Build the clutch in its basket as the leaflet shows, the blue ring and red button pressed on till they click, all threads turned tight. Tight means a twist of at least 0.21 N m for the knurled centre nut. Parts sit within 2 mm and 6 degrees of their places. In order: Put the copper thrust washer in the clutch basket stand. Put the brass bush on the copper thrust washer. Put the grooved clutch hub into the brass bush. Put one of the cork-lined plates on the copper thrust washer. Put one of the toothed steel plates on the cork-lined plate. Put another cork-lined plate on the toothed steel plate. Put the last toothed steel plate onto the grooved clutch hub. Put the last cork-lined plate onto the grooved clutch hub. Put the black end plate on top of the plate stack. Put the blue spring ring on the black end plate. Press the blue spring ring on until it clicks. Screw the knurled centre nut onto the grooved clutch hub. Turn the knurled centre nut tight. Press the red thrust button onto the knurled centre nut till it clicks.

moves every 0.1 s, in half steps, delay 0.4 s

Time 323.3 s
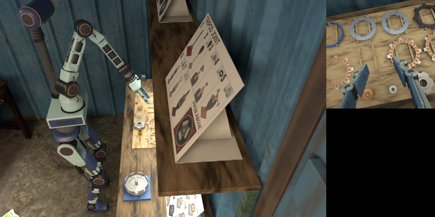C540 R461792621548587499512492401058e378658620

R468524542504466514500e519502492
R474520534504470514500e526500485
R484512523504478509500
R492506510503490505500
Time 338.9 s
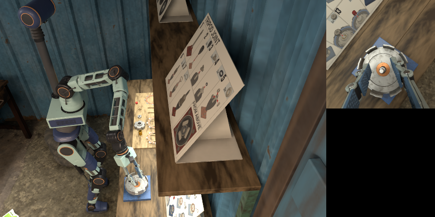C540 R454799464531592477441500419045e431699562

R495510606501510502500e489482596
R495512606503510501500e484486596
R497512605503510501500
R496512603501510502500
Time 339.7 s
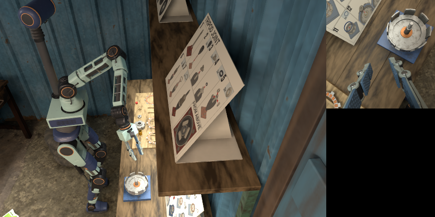C540 R453795507527593474430500428042e424688600

R495512606503510501500e445500584
R495512606503510501500e442504579
R496514608500510500500e435506576
R497512605500510500500e432510576
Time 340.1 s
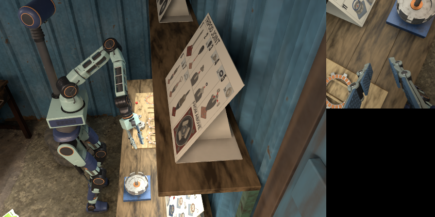C540 R452797527524593472425500434042e415687620

R496512603500510500500e432518571
R497514600502510499500e431524567
R498528588502508499500e449532553
R498542563501506502500e473534535
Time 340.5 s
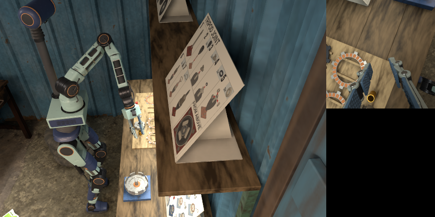C540 R452800550523593470420500440042e401689637

R500546536501504502500
R500536514
R499520503
hold
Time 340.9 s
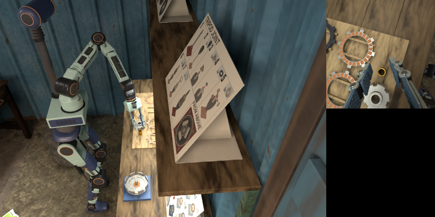C540 R451806569521593468416500445042e389696650

hold
hold
R496510498
R492520496
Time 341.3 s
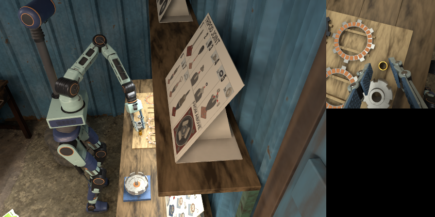C540 R451811571520593469416500446042e390698650

R495524496
R499524498
R500524500
R498520501
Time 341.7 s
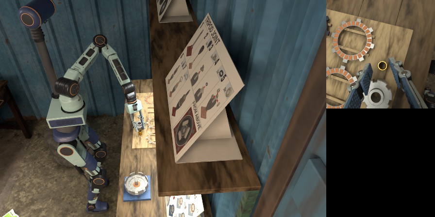C540 R451813570520593469416500446042e391699650

R500512500
hold
hold
R500500500500500500471
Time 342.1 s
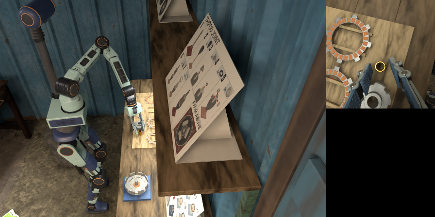C540 R450819570520593469416500446042e394702650

hold
hold
hold
hold
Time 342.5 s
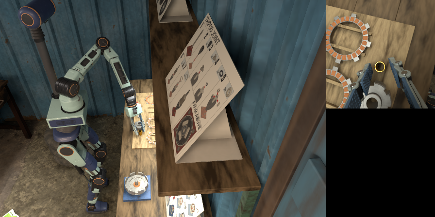C540 R450819570520593469416500446038e394702650

hold
hold
hold
R500480500e489494505
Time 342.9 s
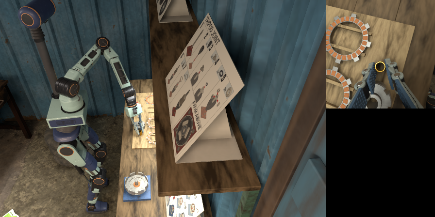C540 R450819570520593469416500446022e394702650

R501458497e482478502
R500444486
R501442468500502500500
R502450441
R503462414
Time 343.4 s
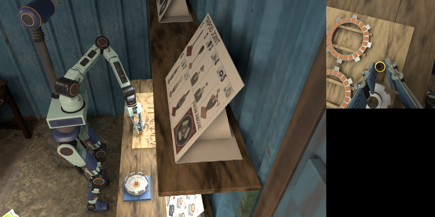C540 R450814570520593469416500445022e392700650

R504472397e564482441
R505476394500502500500e566490437
R503478395e563490432
R502476394500502500500e558492428
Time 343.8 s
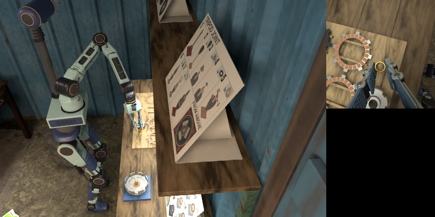C540 R451803555520593469416500446022e396692643

R502476394
R505476394
R504476392
R503476395e543504424
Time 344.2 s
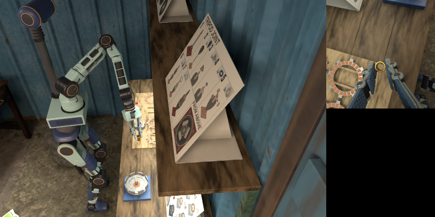C540 R451798532519593470415500447022e410690628

R504478397497502499500
R503478395
R503478395
R503476395499502498500
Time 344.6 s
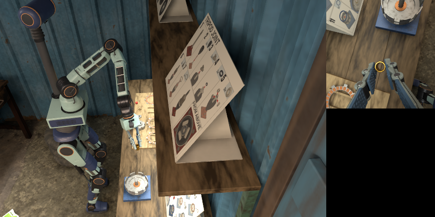C540 R451793508519593470415500447022e421689610

R504476392e522514414
R503480395e519518416
R503492407
R504506423498502497500
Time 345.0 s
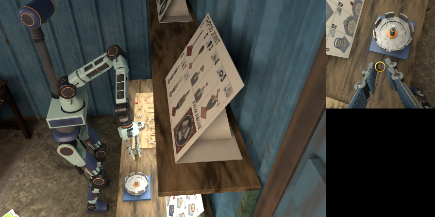C540 R452789488519593469414500448022e427690591

R503522453
R501530483497500499500
R500522500
R501506502
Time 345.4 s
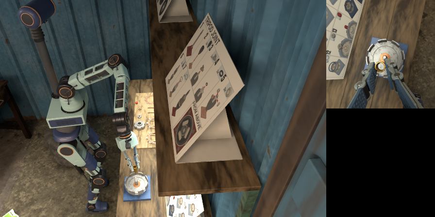C540 R452787468519593469414500449022e431695573

hold
hold
R499506503
R499514503
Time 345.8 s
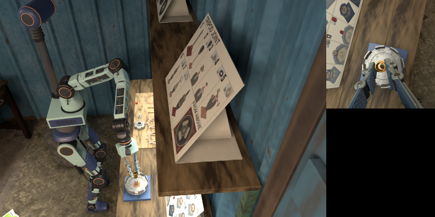C540 R452791465519593468414500449022e431697571

R498524501
R500530500
R500536500
R500540500
R500542500
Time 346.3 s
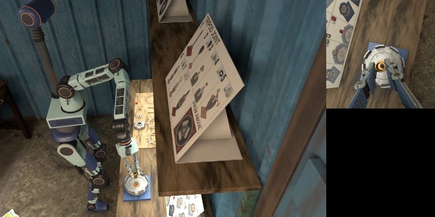C540 R452793466519593468414500449022e432698571

R499542498e507524493
R500536500e507524496
R500526500e505516497
R498514501e503510498
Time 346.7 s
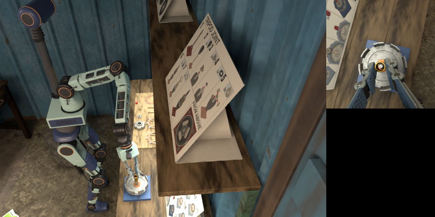C540 R452802465519593468414500449022e433702569

Re500500500
hold
hold
R500502500500500500514
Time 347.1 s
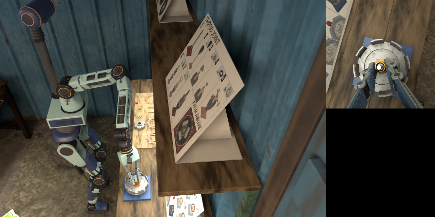C540 R452809465519593468414500449022e434706568

hold
hold
hold
hold
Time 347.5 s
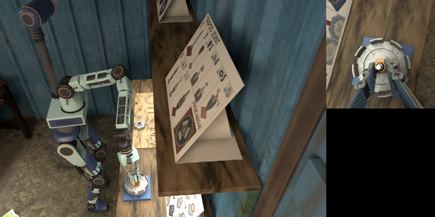C540 R452809465519593467414500449022e434705568

hold
R501480502
R501458502
R500438507
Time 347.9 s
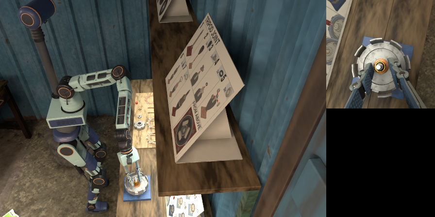C540 R452809465519593467414500449036e434706568

R500432514500496500540
R500442543501490502540e486458540
R495462573501484502540e484458559
R497486593501480502540e479460566
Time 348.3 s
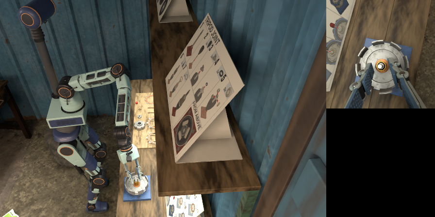C540 R452801466519593467414500449036e433701570

R496504603503476501532e476464566
R495512606503476501500
R494514607502476503500
R495512606502476503500
